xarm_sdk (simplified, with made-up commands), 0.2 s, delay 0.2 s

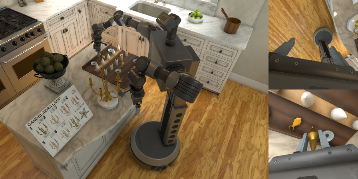R 495 -615 87, 0 0 -100, 15 99 0, 33. L 360 360 441, 0 0 -100, 0 -100 0, 110. Base. Camera 554 1068 1341, -17 -67 -73, -98 21 4
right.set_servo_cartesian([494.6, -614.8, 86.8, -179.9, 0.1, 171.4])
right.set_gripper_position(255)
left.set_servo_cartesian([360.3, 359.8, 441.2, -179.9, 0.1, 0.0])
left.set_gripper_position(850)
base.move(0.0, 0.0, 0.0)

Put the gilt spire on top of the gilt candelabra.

right.set_servo_cartesian([493.7, -561.2, 157.1, -179.9, -0.2, 184.1])
right.set_gripper_position(194)
left.set_servo_cartesian([360.0, 360.3, 441.2, -180.0, 0.0, 0.0])
base.move(-0.1, 0.0, 0.0)
